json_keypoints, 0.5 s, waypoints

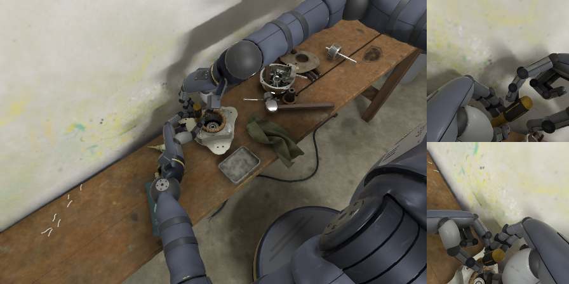R 529 135 192, 3 -1 -100, 91 41 2, 32, tips 15 23 124, 24 70 125, 6 70 125, -10 40 66, -22 39 59. L 537 143 149, 6 -100 -7, -100 -6 -3, 14, tips 15 -29 124, 23 -58 125, 6 -59 125, -10 -43 56, -22 -42 51. Base. Camera 137 405 783, 41 -33 -85, -66 -75 -3
{"right": {"points": [525.5, 137.1, 311.6, 504.9, 124.8, 191.2, 552.5, 146.1, 192.2], "thumb": [15.2, 23.0, 124.0], "index": [24.4, 70.0, 124.7], "middle": [6.1, 70.3, 124.9], "ring": [-10.0, 40.3, 66.1], "little": [-21.7, 39.5, 59.4]}, "left": {"points": [529.8, 262.2, 157.5, 519.7, 141.8, 148.6, 553.7, 143.7, 149.7], "thumb": [14.8, -29.4, 124.0], "index": [23.3, -58.0, 125.3], "middle": [6.1, -58.9, 125.1], "ring": [-9.9, -42.6, 55.9], "little": [-22.0, -42.1, 50.6]}, "base": [0.0, 0.0, 0.000]}

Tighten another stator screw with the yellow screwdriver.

{"right": {"points": [528.8, 134.6, 312.3, 525.1, 108.4, 192.4, 539.4, 158.9, 192.4], "thumb": [15.4, 23.0, 124.0], "middle": [6.1, 70.1, 124.8], "ring": [-10.0, 40.4, 66.3], "little": [-21.4, 39.4, 58.6]}, "left": {"points": [529.9, 262.3, 157.3, 526.6, 142.2, 148.6, 546.8, 143.3, 149.2], "thumb": [14.8, -40.4, 121.0], "index": [23.2, -53.1, 123.8], "middle": [5.5, -53.2, 122.9], "ring": [-10.4, -42.0, 56.6], "little": [-21.6, -42.1, 50.5]}, "base": [0.0, 0.1, 0.000]}
